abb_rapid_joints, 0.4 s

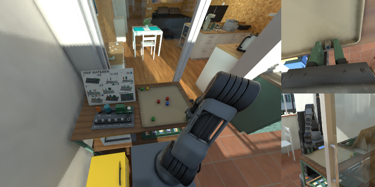R joints 45 26 124 0 30 -40, 322 -262 34, 0 -1 -100, -8 -100 1, 26. Torso joints 486. Base. Head -7 47. Camera 19 156 693, 68 -8 -73, -12 -99 0
MoveAbsJ [44.9,25.9,124.0,-0.2,29.7,-40.0], vmax, fine, tool0;
g_MoveTo 25.8;
Set_torso [485.7];
Set_base [0.0,0.0,0.0];
Set_head [-7.1,47.0];

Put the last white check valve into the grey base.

MoveAbsJ [44.9,26.4,124.0,-0.2,29.1,-40.0], vmax, fine, tool0;
g_MoveTo 0.0;
Set_base [-0.1,0.0,0.0];
